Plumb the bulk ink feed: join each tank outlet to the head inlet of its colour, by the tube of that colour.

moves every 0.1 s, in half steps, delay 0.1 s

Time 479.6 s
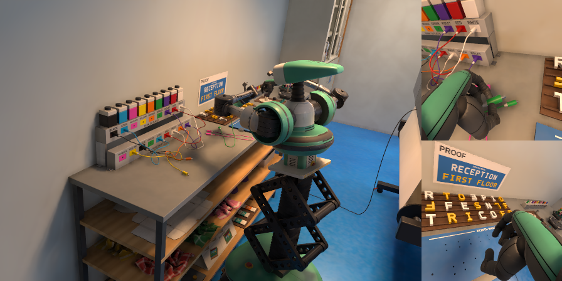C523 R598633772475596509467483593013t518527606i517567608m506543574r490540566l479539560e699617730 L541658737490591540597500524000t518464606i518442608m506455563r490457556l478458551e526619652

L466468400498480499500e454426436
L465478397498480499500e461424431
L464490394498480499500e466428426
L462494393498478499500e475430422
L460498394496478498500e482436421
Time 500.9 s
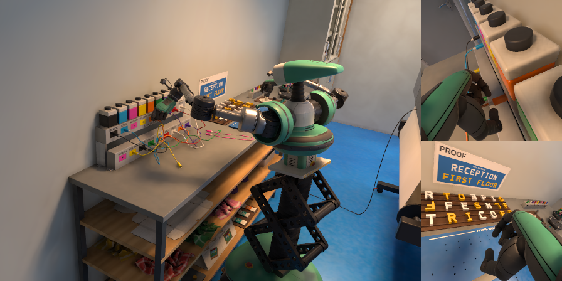C523 R598633772475596509467483593013t518527606i517567608m506543574r490540566l479539560e699617730 L445651665471595515547500588013t517473606i517433608m506456573r490461563l479461558e501610603

L545466478493548501500e503486423
L544470480491558500500e507492420
L545474482491562500500r500499501e511498418
L545474482490562502500r500499501e514504420
L546474481491562504500r500499501e519508422
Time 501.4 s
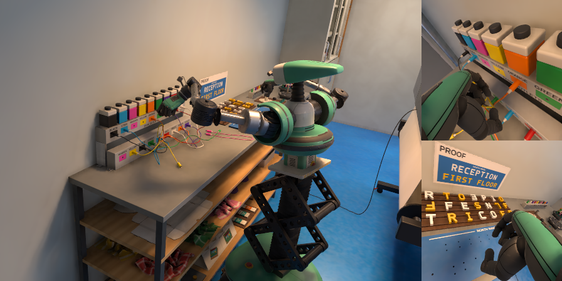C523 R598633772475596509467483593013t518527606i517567608m506543574r490540566l479539560e699617730 L457643660479596520583506556013t517473606i517433608m506457574r490460565l478461560e502608583

L548474482493562505500
L548476482493562505500
L545478482493560505500
L545478482495560506500
L544478484497558505500
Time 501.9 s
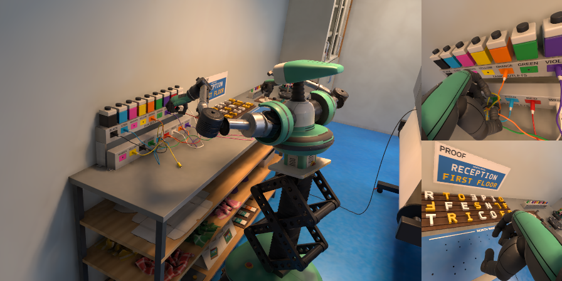C523 R598633772475596509467483593013t518527606i517567608m506543574r490540566l479539560e699617730 L469637656486596523599514503013t517473606i517433608m506457574r490460566l478461560e509612563

L539482486497548505500
L528486489497538505500
L519492494498526504500
L511496497500516500500
L505498498
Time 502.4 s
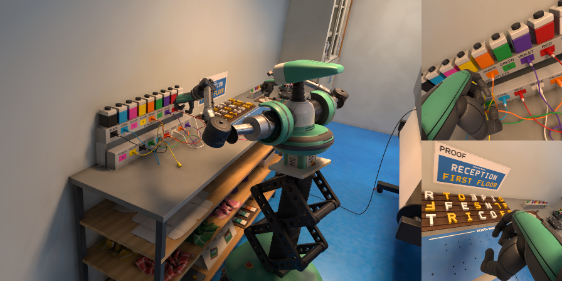C523 R598633772475596509467483593013t518527606i517567608m506543574r490540566l479539560e699617730 L477633653490596525593518467013t517473606i517433608m506457574r490460566l478461560e516617551

hold
hold
hold
B500503503
B498511509
B496521516
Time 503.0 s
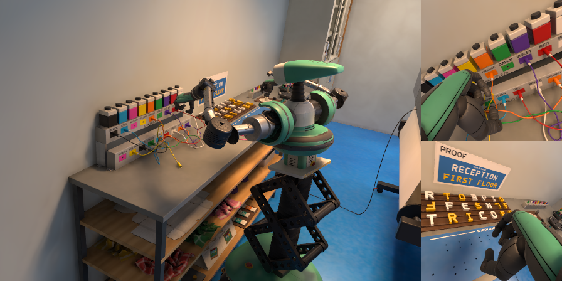C523 R597633771474596509466483593013t518527606i517567608m506543574r490540566l479539560e699617730 L477633652491596525592518466013t517473606i517433608m506457574r490460566l478461560e516617550

B495531524
B494540531
B492546536
B491550539
B490552542
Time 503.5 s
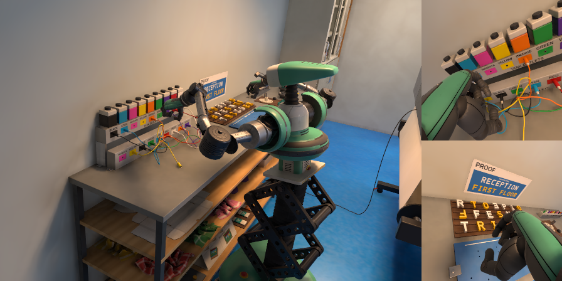C523 R570633751474596506457483589013t518527606i517567608m506543574r490540566l479539560e679617722 L464633620488596524596518476013t517473606i517433608m506457574r490460566l478461560e514617526

B490553542
B490551541
B491548538
B493542534
B494535527
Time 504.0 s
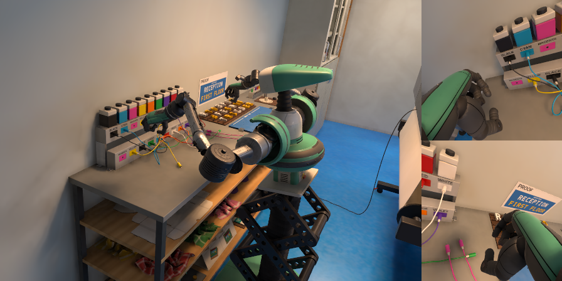C523 R537633718473596502444483581013t518527606i517567608m506543574r490540566l479539560e649617706 L451633573485596523598518491013t517473606i517433608m506457574r490460566l478461560e515617487

B496526520
B498516513
B499507507
B501508507
B503519515
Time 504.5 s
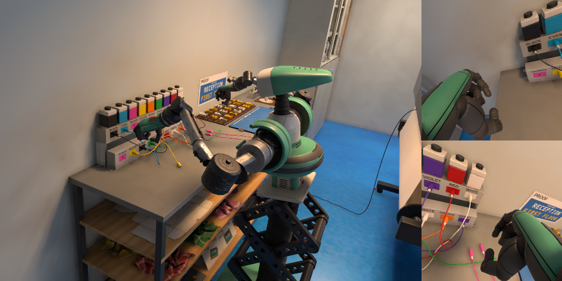C523 R526633705473596501440483578013t518527606i517567608m506543574r490540566l479539560e636617698 L449633555484596522598518496013t517473606i517433608m506457574r490460566l478461560e517617470

B505533526
B506545536
B507554543
B507560548
B507561550
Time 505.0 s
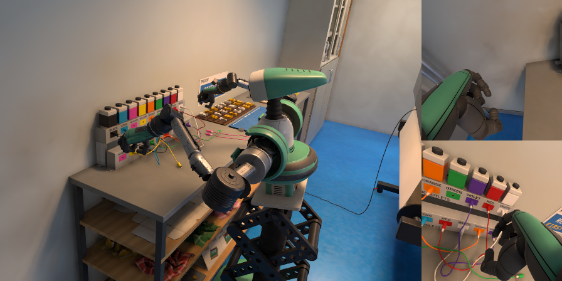C523 R498633679473596497431483570013t518527606i517567608m506543574r490540566l479539560e612617686 L440633520481596519598518508013t517473606i517433608m506457574r490460566l478461560e518617448

B507559549
B507555545
B506548540
B505539532
B504527522
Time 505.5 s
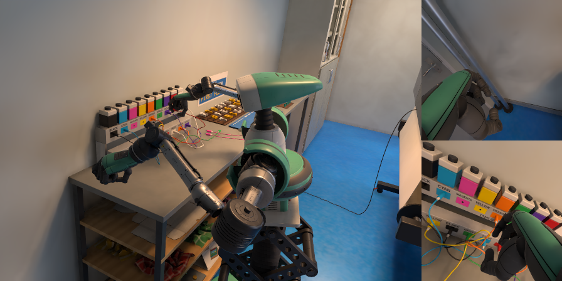C523 R467633636474596493420483558013t518527606i517567608m506543574r490540566l479539560e577617662 L435633470478596517596517524013t517473606i517433608m506457574r490460566l478461560e525617411

B502513511
hold
hold
hold
hold
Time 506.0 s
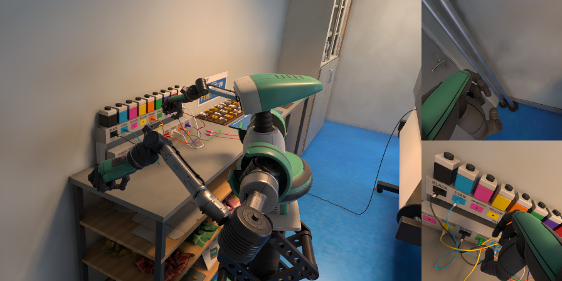C523 R463633630474596492419483556013t518527606i517567608m506543574r490540566l479539560e569617655 L436633463478596515595518527013t517473606i517433608m506457574r490460566l478461560e527617402

hold
hold
hold
hold
hold
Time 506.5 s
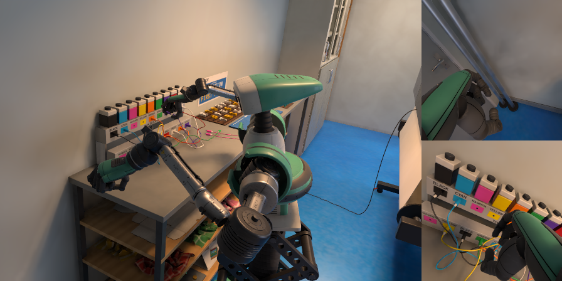C523 R463633629474596492419483556013t518527606i517567608m506543574r490540566l479539560e569617655 L436633462478596515595518527013t517473606i517433608m506457574r490460566l478461560e527617402

hold
R505510496498492499500
R508524493496480498500
R516548490493462496500
R521566486490446497500
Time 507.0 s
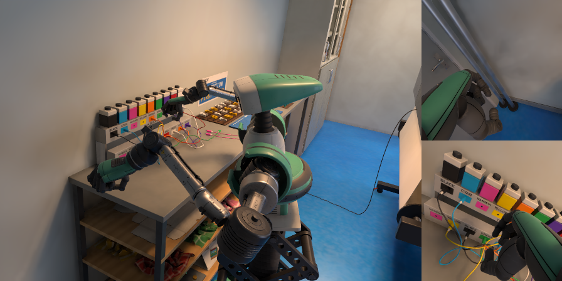C523 R464636627476596488413485547013t518527606i517567608m506543574r490540566l479539560e571619655 L436633462478596516595518527013t517473606i517433608m506457574r490460566l478461560e527617402

R524576483489438495500
R523578481488434492500
R522580480488432492500
R522582480490432493500
R521582481492434489500
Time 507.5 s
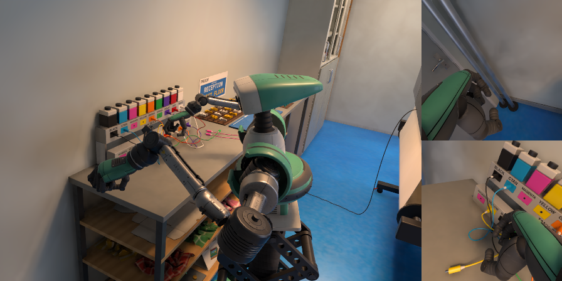C523 R470657622495595471401493493013t518527606i517567608m506543574r490540566l479539560e580625654 L436633462478596516595518527013t517473606i517433608m506457574r490460566l478461560e527617402

R518580482495436488500
R515572483496444491500
R514560487496458494500
R509544491499476497500
R507530495
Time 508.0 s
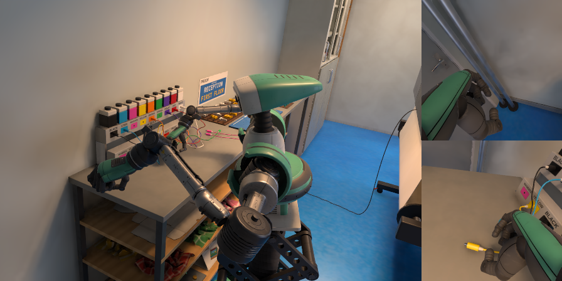C523 R475676618518593470415500448013t518527606i517567608m506543574r490540566l479539560e569621655 L436633462478596515595518527013t517473606i517433608m506457574r490460566l478461560e527617402

R504514497
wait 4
R499498502
hold
hold
R500498500
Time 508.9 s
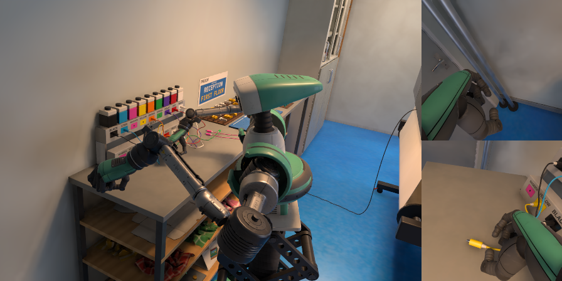C523 R476679617519594470416500446013t518527606i517567608m506543574r490540566l479539560e568621655 L436633462478596515595518527013t517473606i517433608m506457574r490460566l478461560e527617402

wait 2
R506508492504500502500t500501500i500499500
R511516483507498504500t500503499i501496499m500500499r500500499l500500499
R514528478511498505500t500501500i500499500m500501500r500501500l501500500
R512534477512498508500t500503499i500497499m500500499r500500499l501500499
R509534482t500500501i500500501m500500501r500500501l500500501
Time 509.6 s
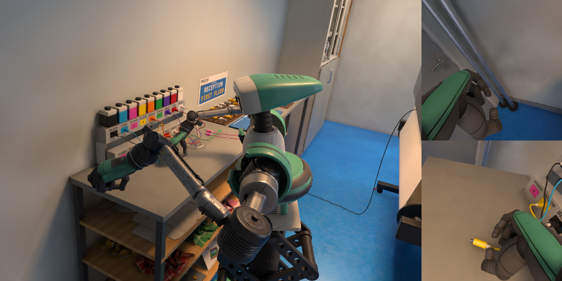C523 R477682615517595475416500445010t518529606i518564607m506544574r490540566l479539559e570622655 L436633462478596515595518527013t517473606i517433608m506457574r490460566l478461560e527617402

R505530491t500501500i500498499m500499500r500500499l500501500
R504522497t500500501i500498501m500500501r500500501l500500501
R503512499t500501500i500498500r500501500
R501504498t501504499i501496499m500500498r500500498l500500499
Rt500501499i500499499m500501500r500500499l500500499
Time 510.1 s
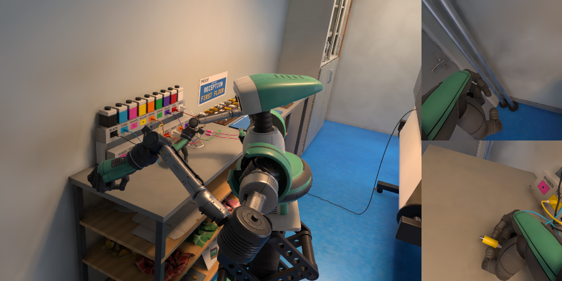C523 R479689612515596478417500445008t518530606i518563608m506543574r490540566l479539560e570622655 L436633462478596515595518527013t517473606i517433608m506457574r490460566l478461560e527617402

R500500500t500503499i500496499m500500499r500500499
Rt500501501i500498501m500500501r500500501l500500501
Rt500503501i501496501m500500501
Rt500499500i500499500
Rt500503498i500497498m500500499r500500499l501500499
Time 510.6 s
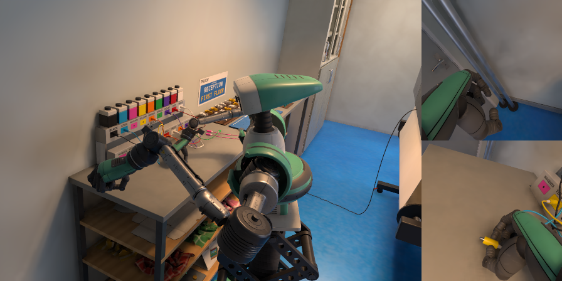C523 R479689612514596478417500445003t518533606i518559608m506543573r490540566l478539559e570622655 L436633462478596515595518527013t517473606i517433608m506457574r490460566l478461560e527617402

Rt501506497i501495496m500500497r500500497l501500497
Ri501494496
Rt500507497i501493497m500500497r500500497l501500497
R500498500m500500497r500500497
Rm500500497l500500498
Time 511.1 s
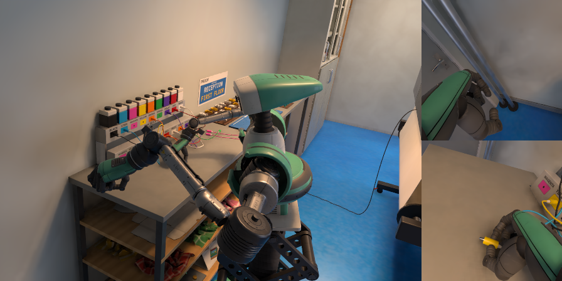C523 R479689612514596478417500445001t518534605i519558607m506543571r490540563l479539557e570622655 L436633462478596515595518527013t517473606i517433608m506457574r490460566l478461560e527617402

Rt501507497m500500497r500500497l500500498
Rm500500497l500500498
Rm500500497r500501497l500501498
hold
R500496500t501509495i502491495m500501498l500501499
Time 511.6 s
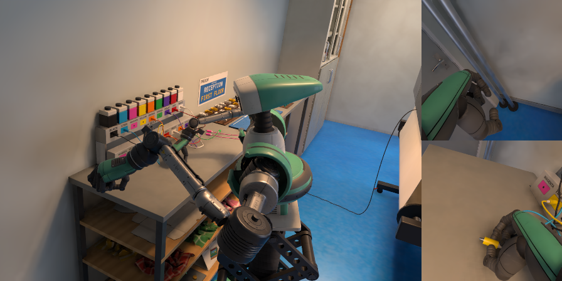C523 R479689612514596478417500445001t518535606i518558607m506544566r490540559l479540553e570622655 L436633462478596515595518527013t517473606i517433608m506457574r490460566l478461560e527617402

R500484500t502518490i503483490m500501499r499502500l500501499
R500468500500504500500t504526482i506476482r499502499
R499450502500520500500l500501499
R498438504499538497500t504527480i505475480m500501499
R498436504499554497500i506475481
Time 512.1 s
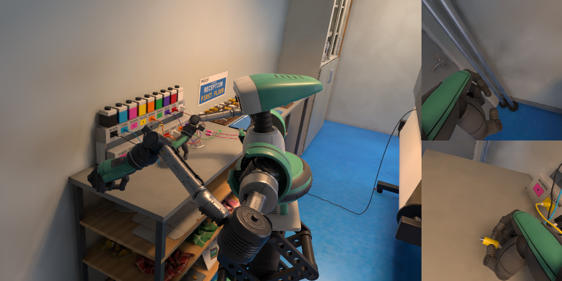C523 R478683613513596477413500450000t518536606i518557607m506544564r490543557l478541552e573623655 L436633462478596515595518527013t517473606i517433608m506457574r490460566l478461560e527617402

R500440504498562499500t504527481r500501499e548518489
R497440505497566501500e541520490
R495440506496568500500
R493442510496568498500
R492444512496568498500
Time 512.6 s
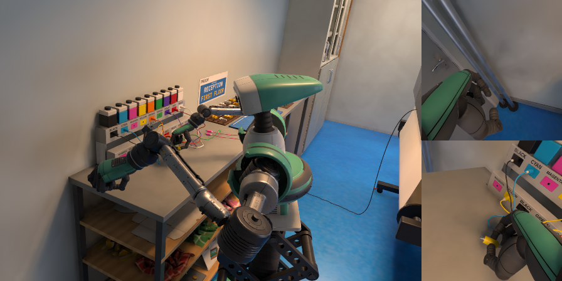C523 R477666614499596471400500503000t518536606i518558608m506545563r490543556l478542551e584626653 L436633462478596515595518527013t517473606i517433608m506457574r490460566l478461560e527617402

R486444513497568501500
R486446515497568501500
R481450520497568501500
R477456524497568501500
R469464529497568501500
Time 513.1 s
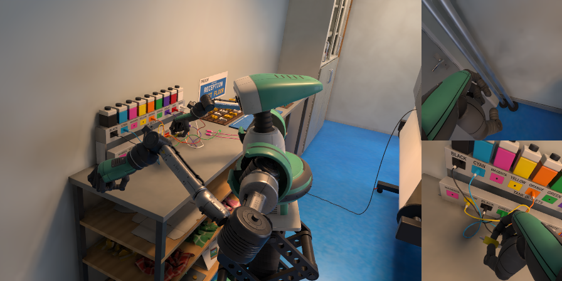C523 R473652618481595475420500560000t518536606i518558608m506545563r490543556l478542551e578622654 L436633462478596515595518527013t517473606i517433608m506457574r490460566l478461560e527617402

R466470532499568502500
R464482535500568500500
R461492536500568500500e417460491
R459500537499568502500e417460487
R458502539501568503500e417466482
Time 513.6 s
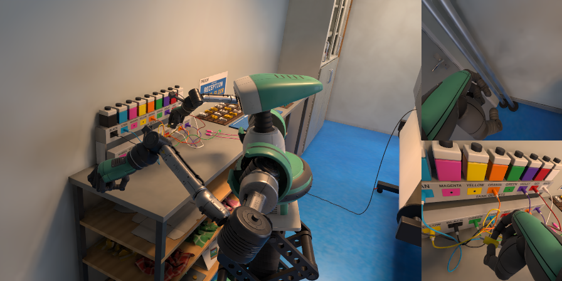C523 R464646627468594489470501595000t518536606i518558608m506545563r490543556l478542551e558613655 L436633462478596515595518527013t517473606i517433608m506457574r490460566l478461560e527617402

R460506538501568503500e416470475
R457506536503566504500
R458510535504566502500
R459516533504562502500
R457522532501544503500
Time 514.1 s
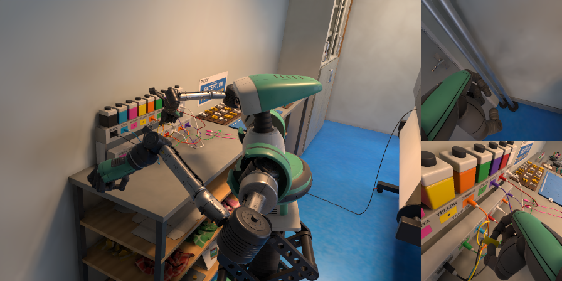C523 R452647638466593511531500595000t518536606i518558608m506545563r490543556l478542551e536606648 L436633462478596515595518527013t517473606i517433608m506457574r490460566l478461560e527617402

R457528532501524503500
R469526525
R481518515
R492508507500500500500
hold
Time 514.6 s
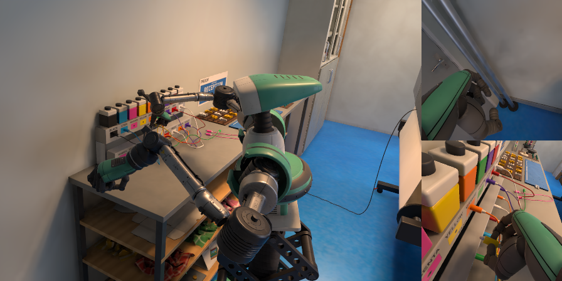C523 R443653645468593519551500586000t518536606i518558608m506545563r490543556l478542551e525607642 L436633462478596515595518527013t517473606i517433608m506457574r490460566l478461560e527617402

hold
hold
R483498507497496496500
R468498515496494491500
R462498517496496491500
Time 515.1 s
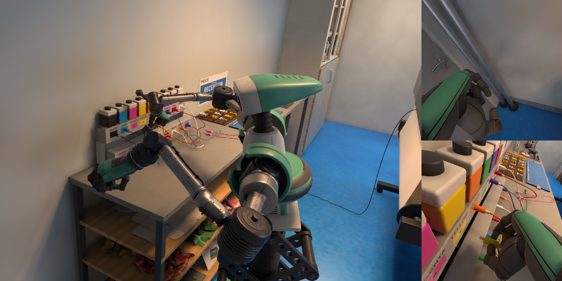C523 R441654646470594517550500587000t518536606i518558608m506545563r490543556l478542551e524608642 L436633462478596515595518527013t517473606i517433608m506457574r490460566l478461560e527617402

R466498514498496495500e475490478
R476498512e483492485
R484498510
R490500506
R494500504
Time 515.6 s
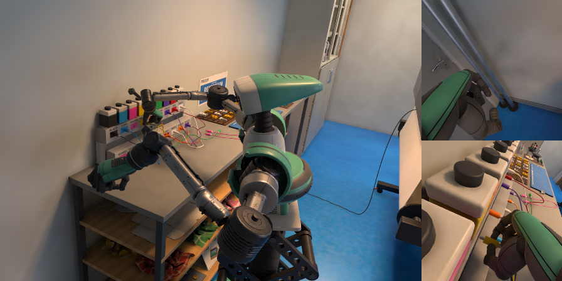C523 R434654649473595515548500588000t518536606i518558608m506545563r490543556l478542551e518607637 L436633462478596515595518527013t517473606i517433608m506457574r490460566l478461560e527617402

R494500504
R492498503501502503500
R487498503502504505500
R485500503504506506500
R485500503504506506500
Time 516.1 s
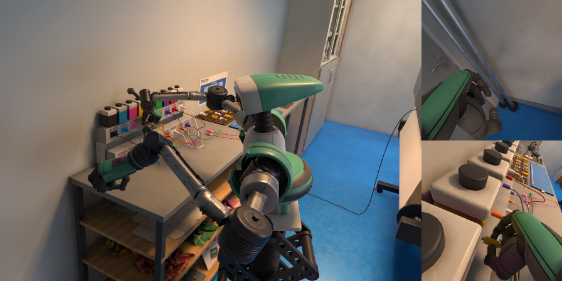C523 R432654650471594516550500587000t517537606i518558608m506545563r490543556l478542551e517607636 L436633462478596516595518527013t517473606i517433608m506457574r490460566l478461560e527617402

Ri506474479
hold
hold
R484498505498502499500
R478498507497506496500
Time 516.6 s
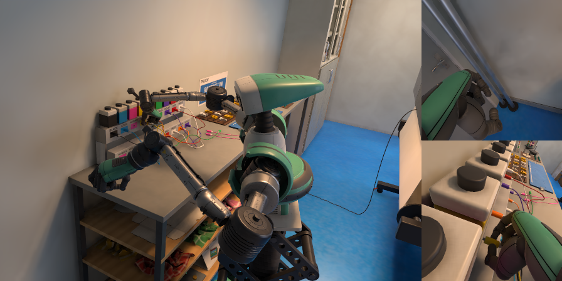C523 R432654650470594518552500586000t516537606i518558608m506545563r490543556l478542551e516607635 L436633462478596516595518527013t517473606i517433608m506457574r490460566l478461560e527617402

R476498508499508497500
R474500507500508500500
R476502508500506500500
hold
hold
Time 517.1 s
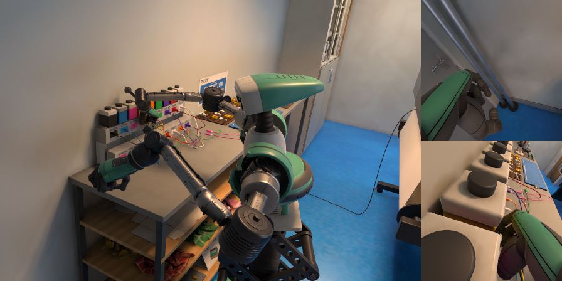C523 R430653651473594519558500582000t513538605i518560608m506545563r490543556l478542551e512608631 L436633462477596516595518527013t517473606i517433608m506457574r490460566l478461560e527617402

R492500503500494500500
R499500502500488500500
R504500500500486500500
R508500497500488500500
R508500497
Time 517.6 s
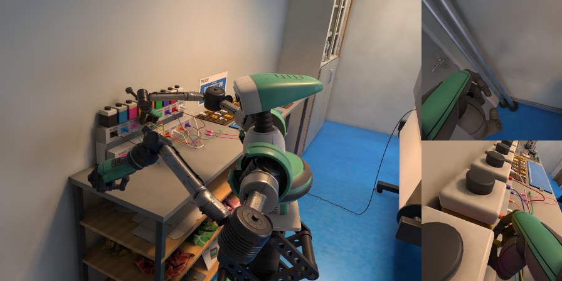C523 R430653651471594518552500586000t515538605i519559608m506545563r490543556l478542551e514607634 L436633462478596515595518527013t517473606i517433608m506457574r490460566l478461560e527617402

hold
hold
R503500499t503520486i504479486
Rt501507496i501492496
R502500501t500499500i500501500
R500500500t500499500
